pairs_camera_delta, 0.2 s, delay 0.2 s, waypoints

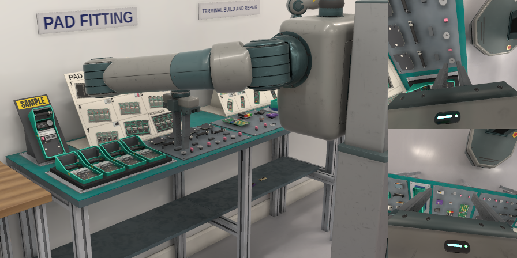R 382 -209 1862, 1 96 29, -72 21 -66, 128. L -41 50 1627, 1 96 29, 69 20 -70, 27. Base. Camera 572, -1 -95 -30

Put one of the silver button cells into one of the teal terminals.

R: position x=+0 y=+0 z=-1 rotation rx=+0.1 ry=+0.0 rz=+0.0 | L: position x=-1 y=+4 z=+2 rotation rx=+0.0 ry=+0.7 rz=+0.2 grip=+1 | base forward=+0 left=+0 turn_left=-0.1
